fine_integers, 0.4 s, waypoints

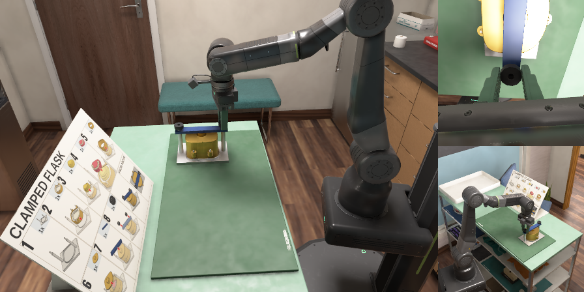R 523 -22 123, 0 0 -100, 38 -92 0, 29. Base. Camera 353 864 652, 17 -81 -56, -98 -19 -2
52283,-2205,12318,-30798,-6114,36,2884,0,0,0

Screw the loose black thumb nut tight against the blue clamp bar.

52281,-2210,12366,-30794,-6134,52,3884,5,-14,-10
